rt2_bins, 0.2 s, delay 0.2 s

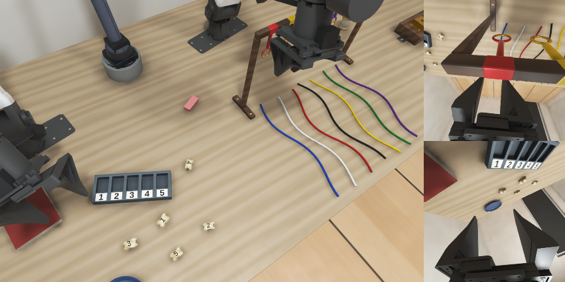R 298 -299 107, 68 9 -73, 17 95 27, 75. L 380 164 185, 21 -14 -97, 34 94 -6, 36. Camera 578 -242 599, -36 38 -86, 68 73 4

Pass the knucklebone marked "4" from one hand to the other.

0 128 128 128 128 128 128 0 116 88 111 127 123 98 132
